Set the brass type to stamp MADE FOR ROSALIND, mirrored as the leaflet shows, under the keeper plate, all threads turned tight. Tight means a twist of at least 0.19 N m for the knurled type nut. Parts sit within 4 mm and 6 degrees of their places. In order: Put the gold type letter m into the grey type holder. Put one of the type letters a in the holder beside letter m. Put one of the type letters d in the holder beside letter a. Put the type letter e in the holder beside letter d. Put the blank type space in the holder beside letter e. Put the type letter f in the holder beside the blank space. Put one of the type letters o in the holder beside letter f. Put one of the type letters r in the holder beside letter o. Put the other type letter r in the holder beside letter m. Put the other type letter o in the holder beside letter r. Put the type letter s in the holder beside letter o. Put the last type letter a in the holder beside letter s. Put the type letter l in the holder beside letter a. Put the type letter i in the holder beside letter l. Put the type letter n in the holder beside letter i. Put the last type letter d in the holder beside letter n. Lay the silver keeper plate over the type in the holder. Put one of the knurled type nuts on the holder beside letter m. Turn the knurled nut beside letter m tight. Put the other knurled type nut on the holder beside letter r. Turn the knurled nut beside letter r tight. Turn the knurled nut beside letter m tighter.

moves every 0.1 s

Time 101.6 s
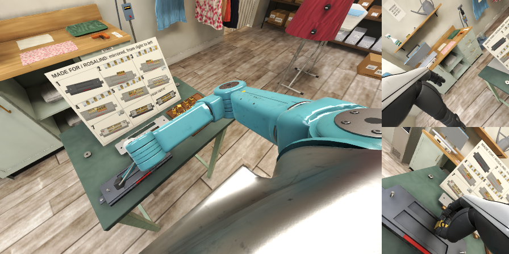C552 R454623306499600501432498574016t515531624i524561626m506562625e529575332 L363528262500600500563500422096t515512623i521394624m504394625e379530190 E462552

R500500500t500499500m500501500
R500497500t500498500i500502500m500502500
R500492500t500501500i500499500m500499500
R502485502t500498500i500503500m500503500
R505481505500499501500t500497500i500505500m500504500
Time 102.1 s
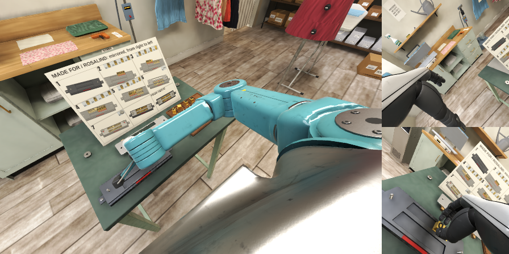C552 R454620306499600501432499574018t515530624i524562626m506563625e529574333 L363528262500600500563500422096t515512623i521394624m504394625e379530190 E462552

R512485514500497500500
R521493524500495500500e533485512
R528498532500494500500t500499500m500501500
R532500536500493500500
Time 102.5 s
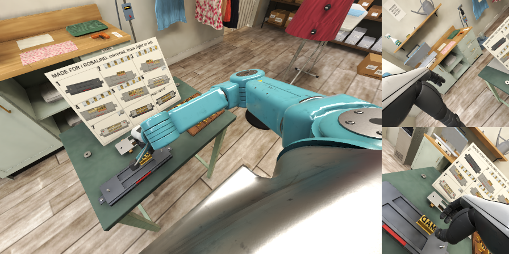C552 R462616315498600501428498569025t515527624i524567626m506567625e543568338 L363528262500600500562500422096t515512623i521394624m504394625e379530190 E462552

R533500537500493500500
R534500538500493499500
R533500538500493499500e551477496
R533501538499493500500
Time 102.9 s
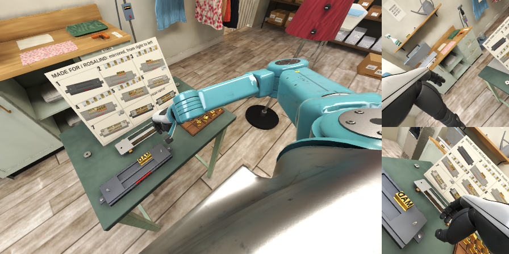C552 R476616332499600501421499561025t515527624i524567626m506567625e567560338 L363528262500600500562500422096t515512623i521394624m504394625e379530190 E462552

R533501538499492500500
R534500538500492500500
R534500538500493500500
R533500538500493499500
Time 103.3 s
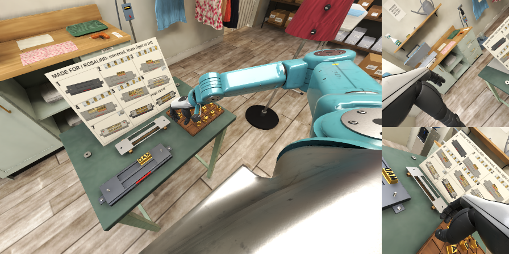C552 R491617349499600500414499551025t515527624i524567626m506567625e584552333 L363528262500600500562500422096t515512623i521394624m504394625e379530190 E462552

R533500538500493499500
R532500537500493500500
R527501531500494500500
R521501523500495500500
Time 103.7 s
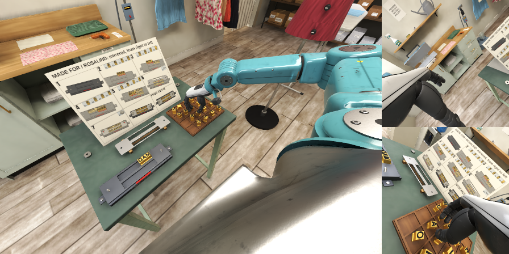C552 R504617364499600500410499543025t515527624i524567626m506567625e591548330 L363528262500600500563500422096t515512623i521394624m504394625e379530190 E462552

R512501513
R505502505
R501503501
R500503500
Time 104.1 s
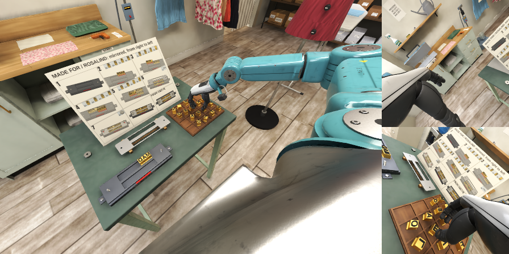C552 R507617368499600500409499541025t515527624i524567626m506567625e592548329 L363528262500600500563500422096t515512623i521394624m504394625e379530190 E462552

R500502500
hold
R500501500
hold
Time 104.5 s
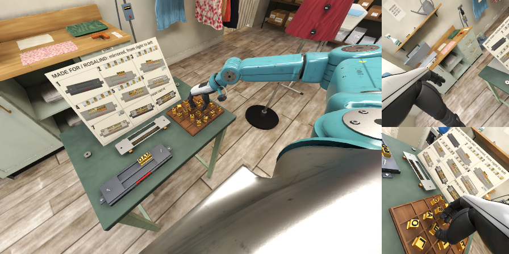C552 R507618368499600500409500540025t515527624i524567626m506567625e592548329 L363528262500600500563500422096t515512623i521394624m504394625e379530190 E462552

hold
hold
R500502500
R500505500
R500511500500500499500
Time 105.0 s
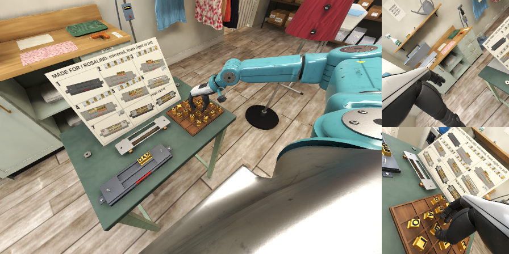C552 R507620368499600500409500540025t515527624i524567626m506567625e591549329 L363528262500600500563500422096t515512623i521394624m504394625e379530190 E462552

R500514500
R500513500
R500510500t500503500i500497500m500497500
R500506500501500500500t500505500i500494500m500495500
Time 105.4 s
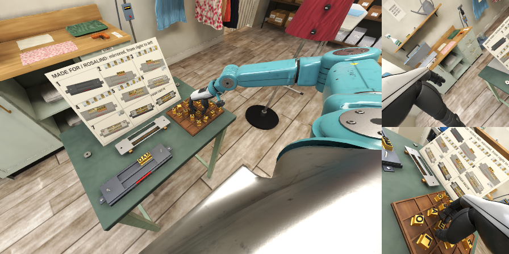C552 R507625368500600500409500540023t515528624i524566626m506566625e590550330 L363528262500600500563500422096t515512623i521394624m504394625e379530190 E462552

R500503500m500495500
Rt500504500i500494500m500495500
R500501500t500502500i500494500m500495500
Ri500498499m500499499
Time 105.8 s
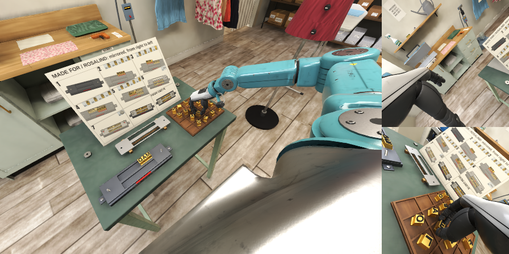C552 R507625368500600501409500540015t515530625i524560626m506561626e590551330 L363528262500600500563500422096t515512623i521394624m504394625e379530190 E462552

Rt501506498i499498498m500499498
R501500500t501511497i499497498m500497498
R500496500t501511497i499495499
R500490500m500495499
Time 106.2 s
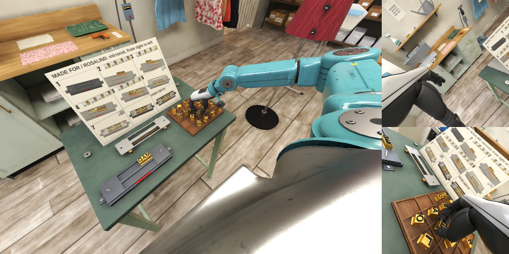C552 R507624368500600500409500540014t515532624i524561626m507561625e590551330 L363528262500600500563500422096t515512623i521394624m504394625e379530190 E462552

R499482499500499500500i499494498
R497477496500496500500
R489482489499486499500
R482491481499475498500
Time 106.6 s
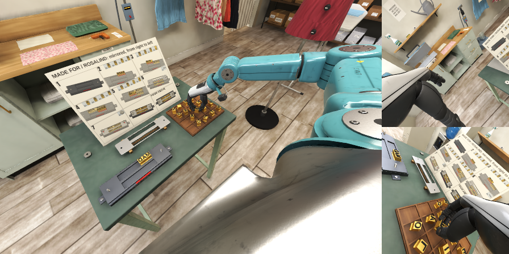C552 R504617365501600500404501527014t515532624i524560625m507561625e590549330 L363528262500600500563500422096t515512623i521394624m504394625e379530191 E462552

R474497473500466498500e482502512
R470499467500460498500e473504516
R469499465500458498500e467507517
R469500464500457498500e461508517
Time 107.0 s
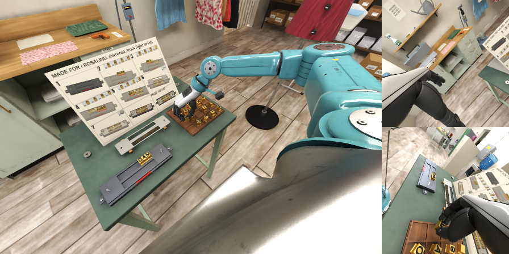C552 R492616350504600502405504468014t515532624i524560625m507561625e580551336 L363528262500600500563500422096t515512623i521394624m504394625e379529190 E462552

R468500465500457498500
R468500465501457498500
R469500464502457498500
R469500464502457499500
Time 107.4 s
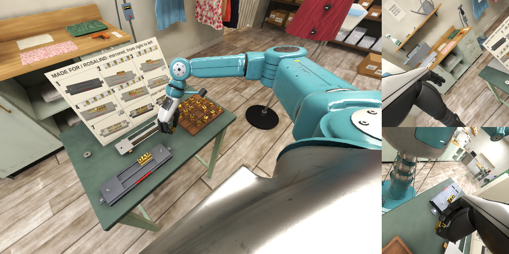C552 R479616334504600507444508417014t515532624i524560625m507561625e559555341 L363528262500600500563500422096t515512623i521394624m504394625e379529190 E462552

R469500465502457499500
R469500465502457499500e439501499
R469500464502457499500e438499494
R470500464502458500500e439499488
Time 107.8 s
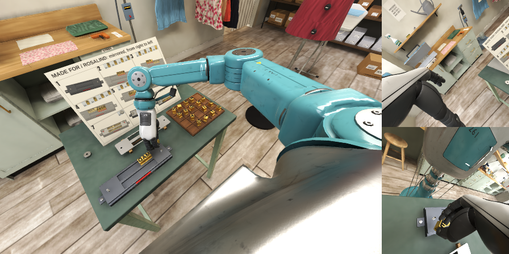C552 R465616319499599511506511401014t515532624i524560625m507561625e533556340 L363528262500600500563500422096t515512623i521394624m504394625e379529191 E462552

R470500464502458500500e440499482
R471500465502458501500e443498478
R474500469502463501500
R478500475502470501500
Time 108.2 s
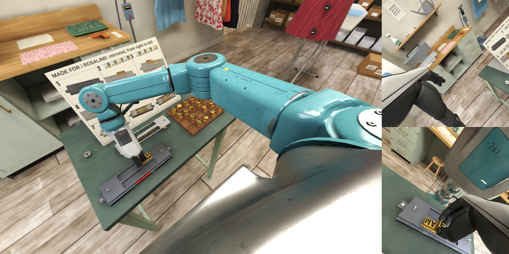C552 R454616305492599511560513421014t515532624i524560625m507561625e509555331 L363528262500600500563500422096t515512623i521394624m504394625e379529191 E462552

R487500485501481501500
R494501493501491500500
R498502498
R499503500
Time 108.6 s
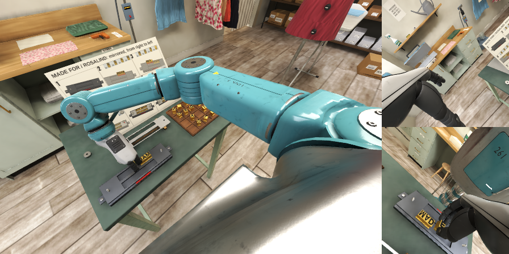C552 R451617301491599511569514429014t515532624i524560625m507561625e502555326 L363528262500600500563500422096t515512623i521394624m504394625e379529190 E462552

R500503500500500501500
hold
hold
hold
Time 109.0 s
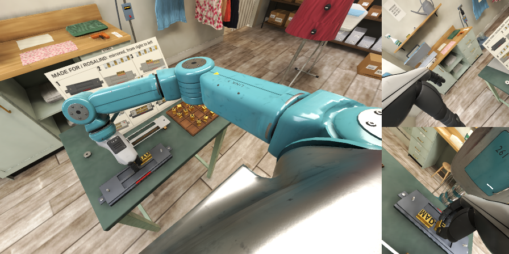C552 R451617301490599511569515430014t515532624i524560625m507561625e503556327 L363528262500600500563500422096t515512623i521394624m504394625e379529190 E462552

R500503501497501500500
R501507502495502501500
R501509501496502501500
R500508500
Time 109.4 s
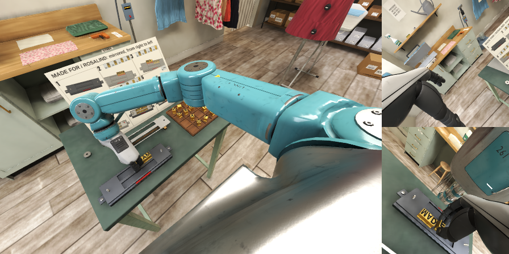C552 R451620302489599506568512427014t515532624i524560625m507561625e504558327 L363528262500600500563500422096t515512623i521394624m504394625e379529190 E462552

R500507499t502510497i499496499m499495497
R500506500
R501504500
R502502499500500499500
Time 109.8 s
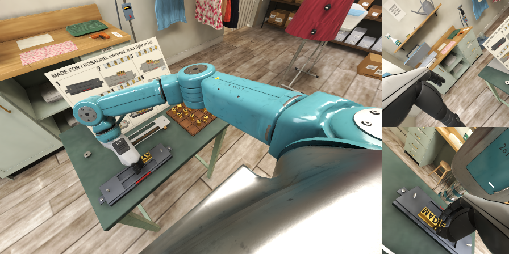C552 R451622302489599506568511427014t515532624i524561626m506561625e504559326 L363528262500600500563500422096t515512623i521394624m504394625e379529190 E462552

R502501501497500497500
R500502502494500494500
R499503503493500494500
R499502503494500494500
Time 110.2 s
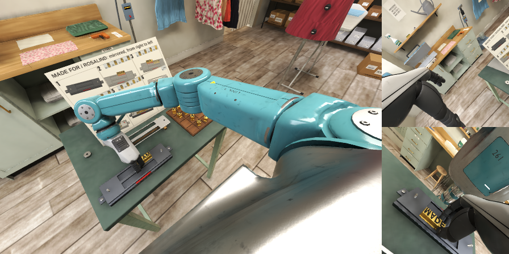C552 R451623302497600498568500427014t515532624i524561625m506560624e502561324 L363528262500600500563500422096t515512623i521394624m504394625e379529190 E462552

hold
R500500501
hold
hold
hold
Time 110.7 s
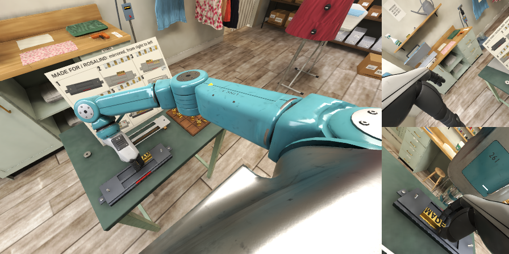C552 R451623303499600496568498427014t515532624i524561625m506561624e500561322 L363528262500600500563500422096t515512623i521394624m504394625e379529191 E462552

hold
Rt501510497i500495498m500496499
hold
hold
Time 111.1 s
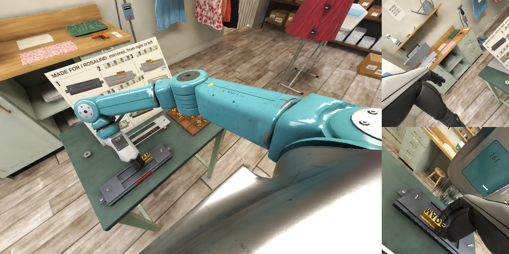C552 R451623303499600496568498427014t515532624i524561625m506561625e500561322 L363528262500600500563500422096t515512623i521394624m504394625e379529190 E462552

R501501501t500505499i499498500m500498499
Rt500499500i499500500m500499500
Ri500501500m500501500
R500499500t501498500i500502500m500501500
R500496500i500502500m500502499
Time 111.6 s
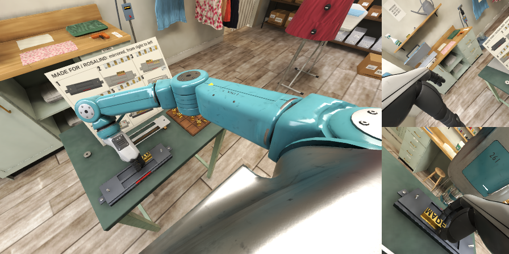C552 R452623303499600496568498427017t514530624i524562625m506563625e500561323 L363528262500600500563500422096t515512623i521394624m504394625e379529190 E462552

R500491500t501501500i499500500m500500499
R501485502500502500500t500497500i500503500m500503500e502490505
R503481506500505500500i500504500e507488509
R508486517500513500500m500503501e517492516
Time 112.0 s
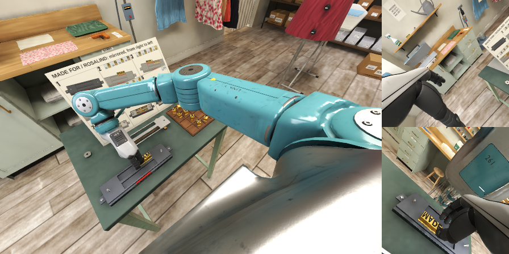C552 R452618304499600497566498425022t515528624i524565625m506565625e502558325 L363528262500600500562500422096t515512623i521394624m504394625e379530190 E462552

R513494529500521500500t500498500m500502500
R517499539500528500500
R520500544500532500500m500501500
R522501546500534499500
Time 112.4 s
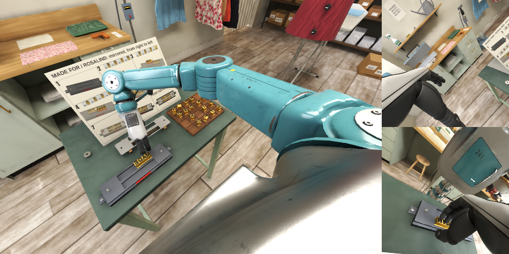C552 R459616320498600498532499405026t515527624i524567625m506567625e517558334 L363528262500600500562500422096t515512623i521394624m504394625e379529190 E462552

R522501546500535499500e542498516
R521501546500534500500
R521500546501534500500
R521501545500534499500
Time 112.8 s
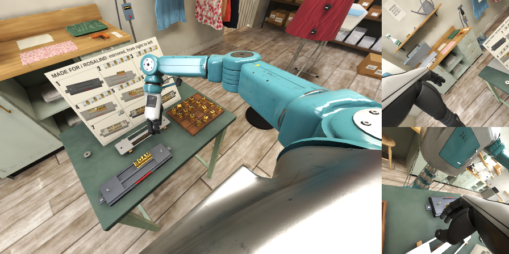C552 R468616340498600499480499402026t515526624i524567625m506567625e534557340 L363528262500600500562500422096t515512623i521394624m504394625e379529190 E462552

R521501546500534499500
R521501546500534500500e530496503
R521500546501534500500
R521500546501534499500
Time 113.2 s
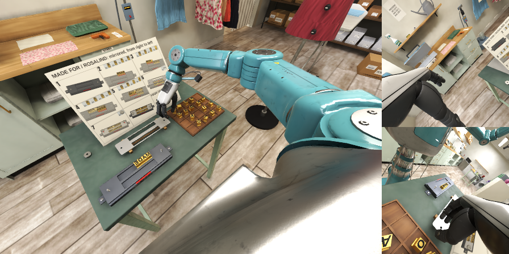C552 R476617360499600500434499425026t515526624i524567625m506567625e547556342 L363528262500600500562500422096t515512623i521394624m504394625e379530190 E462552

R520501544500533499500
R517501537500528500500
R513501528500521500500
R507501517500512500500
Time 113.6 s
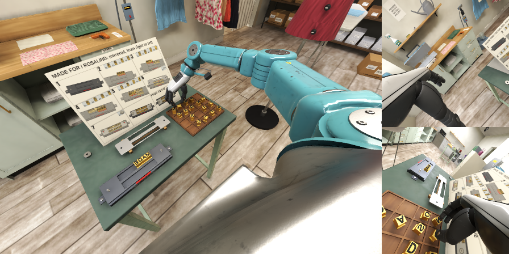C552 R484617377499600499409499458026t515526624i524567625m506567625e554556342 L363528262500600500563500422096t515512623i521394624m504394625e379530190 E462552

R503501507501505500500
R500502502
R500503500
hold
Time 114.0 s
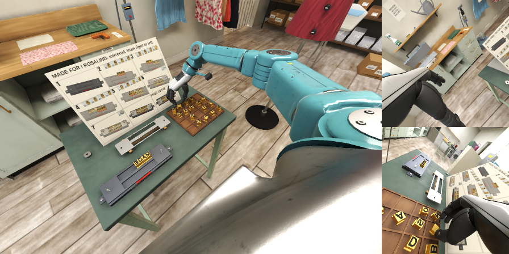C552 R484618379499600500407500463026t515526624i524567625m506567625e555557341 L363528262500600500563500422096t515512623i521394624m504394625e379530190 E462552

R500501500
R500501500
hold
hold
hold
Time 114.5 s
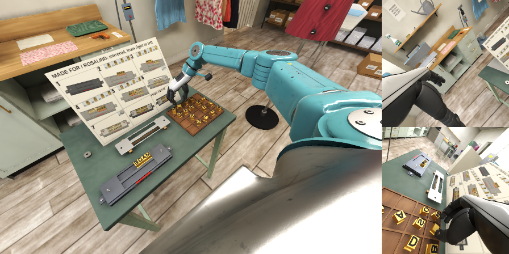C552 R484618379499600500407500462026t515526624i524567625m506567625e554557341 L363528262500600500563500422096t515512623i521394624m504394625e379530190 E462552

R500502500
R500506500
R500511500499500499500
R500514500
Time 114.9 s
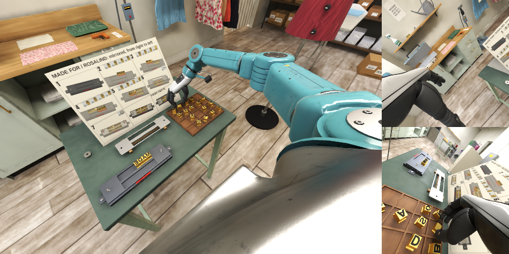C552 R484622379500600499407500462026t515526624i524567625m506567625e553558341 L363528262500600500563500422096t515512623i521394624m504394625e379530190 E462552

R500513500
R500510500t500503500i500497500m500498500
R500506500t500505500i500495500m500495500
R500503500i500495500
